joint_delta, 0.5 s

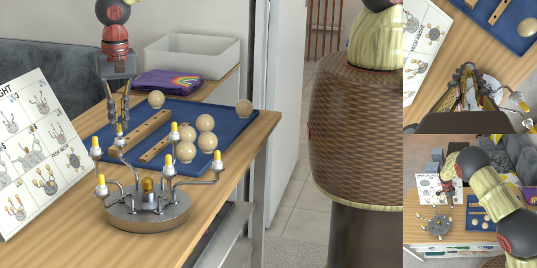R joints -13 35 30 71 -1 45 86, 683 147 1034, -1 -1 -100, -95 -31 1, 11. Torso joints 411. Base. Camera 436 1673 1602, 3 -93 -36, -100 -3 0

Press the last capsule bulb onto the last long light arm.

R501516508495502481498489 B500500500
